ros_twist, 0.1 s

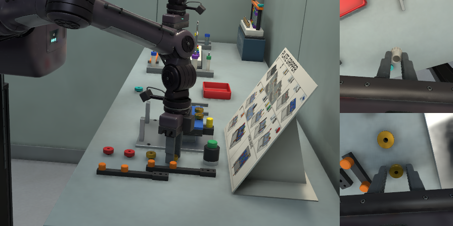R 523 -226 15, 0 0 -100, 23 97 0, 36. L 441 304 183, 0 0 -100, -35 -94 0, 17. Base. Camera 653 -1411 525, -12 94 -32, 99 14 6

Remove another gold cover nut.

right_twist: {linear: {x: 0.004, y: 0.004, z: 0.075}, angular: {x: -0.01, y: 0.02, z: -0.70}}
right_gripper: {position: 0.036}
left_twist: {linear: {x: 0.000, y: 0.000, z: 0.000}, angular: {x: 0.00, y: 0.00, z: 0.00}}
left_gripper: {position: 0.000}
cmd_vel: {linear: {x: 0.000, y: 0.000}, angular: {z: 0.00}}
